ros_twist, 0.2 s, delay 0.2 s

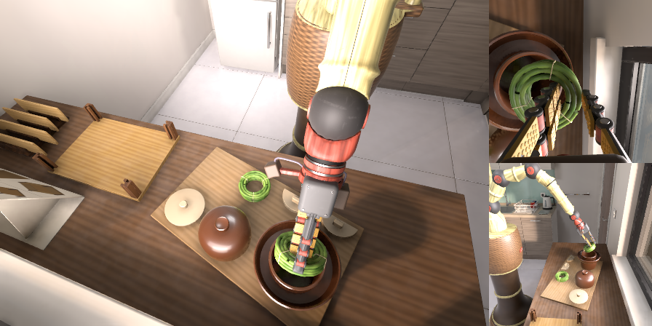R 805 -2 1043, 53 0 -85, 85 0 53, 30. Base. Camera 948 -37 1536, -53 -22 -82, -30 95 -7

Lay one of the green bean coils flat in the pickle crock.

twist: {linear: {x: -0.004, y: 0.000, z: -0.096}, angular: {x: -0.01, y: 0.00, z: -0.04}}
gripper: {position: 0.001}
cmd_vel: {linear: {x: 0.000, y: 0.000}, angular: {z: 0.00}}
